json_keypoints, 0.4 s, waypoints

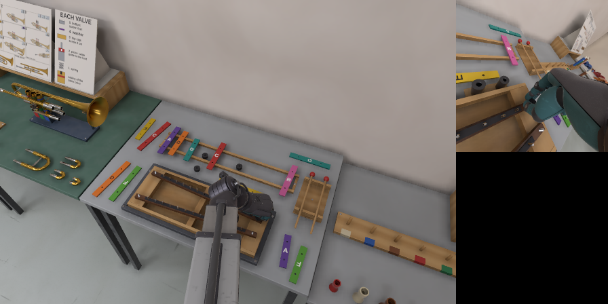R 563 291 68, 2 0 -100, 83 -56 2, 7, tips 19 39 120, 23 55 121, 8 67 125, -8 28 64, -17 31 56. Base. Camera 111 7 1000, 47 44 -76, 69 -73 1
{"arm": {"points": [560.1, 290.8, 188.4, 551.7, 298.8, 68.2, 574.0, 283.9, 68.7], "thumb": [19.1, 39.0, 119.9], "index": [22.8, 54.9, 121.2], "middle": [7.6, 66.6, 125.0], "ring": [-7.5, 28.5, 64.1], "little": [-16.6, 30.6, 56.0]}, "base": [0.0, 0.0, 0.000]}

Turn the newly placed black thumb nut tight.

{"arm": {"points": [559.2, 288.8, 185.7, 549.0, 296.0, 65.6, 571.7, 280.6, 65.9], "thumb": [19.4, 38.1, 120.0], "index": [22.8, 55.7, 121.1], "middle": [6.9, 67.6, 125.0], "ring": [-7.5, 28.5, 65.1], "little": [-16.1, 30.6, 56.7]}, "base": [-0.1, 0.0, 0.000]}
